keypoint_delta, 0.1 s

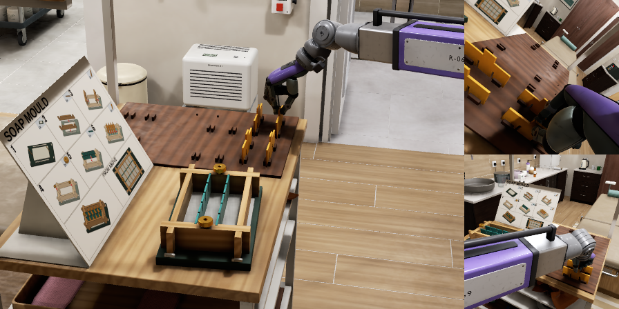R 129 786 1806, 0 100 0, -98 0 19, 1, tips 16 41 121, 22 56 121, 4 57 121, -8 31 78, -18 32 70. Base. Camera 851, 0 45 89, 100 -1 0

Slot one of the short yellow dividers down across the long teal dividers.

R501494500495499501504499499t500506497i500497499m500498499r499500500l500500501
